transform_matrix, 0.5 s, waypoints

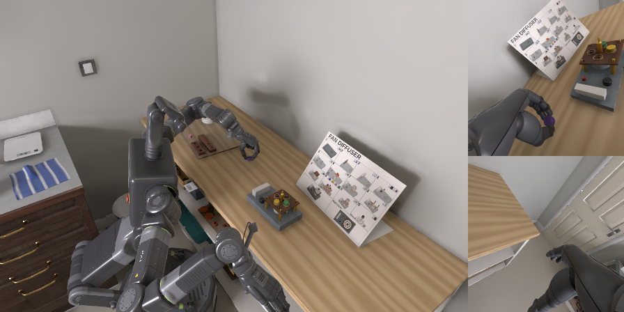R 300 -604 182, 0 0 -100, 70 -72 0, 96, tips 15 -12 123, 21 106 124, 4 106 125, -13 107 122, -28 104 102. L 490 103 140, -1 -5 -100, -96 27 -1, 14, tips 15 -31 124, 24 -60 125, 6 -61 126, -10 -43 56, -22 -42 51. Base. Camera 90 -1040 1033, 22 78 -59, 96 -28 -1
right matrix: 0.715 0.699 0.001 0.300 0.699 -0.715 -0.001 -0.604 0.000 0.001 -1.000 0.182; gripper: 0.096; thumb: 0.015 -0.012 0.123; index: 0.021 0.106 0.124; middle: 0.004 0.106 0.125; ring: -0.013 0.107 0.122; little: -0.028 0.104 0.102
left matrix: -0.267 -0.964 -0.008 0.490 -0.962 0.267 -0.049 0.103 0.050 -0.005 -0.999 0.140; gripper: 0.014; thumb: 0.015 -0.031 0.124; index: 0.024 -0.060 0.125; middle: 0.006 -0.061 0.126; ring: -0.010 -0.043 0.056; little: -0.022 -0.042 0.051
base: 0.000 0.000 0.000

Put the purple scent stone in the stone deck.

right matrix: 0.715 0.699 0.001 0.301 0.699 -0.715 0.001 -0.604 0.001 0.001 -1.000 0.182
left matrix: -0.050 -0.999 0.002 0.528 -0.996 0.049 -0.071 -0.090 0.071 -0.005 -0.997 0.167; gripper: 0.001; thumb: 0.015 -0.042 0.120; index: 0.023 -0.056 0.124; middle: 0.006 -0.055 0.123; little: -0.021 -0.042 0.051
